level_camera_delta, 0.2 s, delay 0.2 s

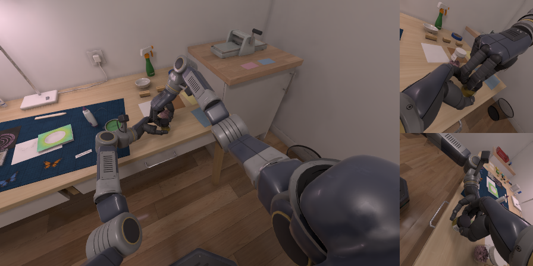R -150 465 511, -2 100 -3, -90 -3 -43, 28, tips 14 26 124, 24 69 125, 6 69 125, -10 43 56, -22 42 51. L -156 502 509, 88 42 20, 23 0 -97, 37, tips 15 -20 124, 24 -72 125, 6 -73 125, -10 -40 64, -21 -40 58. Camera 566, 0 73 69, 100 0 0

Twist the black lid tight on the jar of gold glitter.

R501499500500547500485t503530489i497484495m500486495r500500500l500500500 L501500498500458500484t503467490i498517496m499517494r500500496l500500496
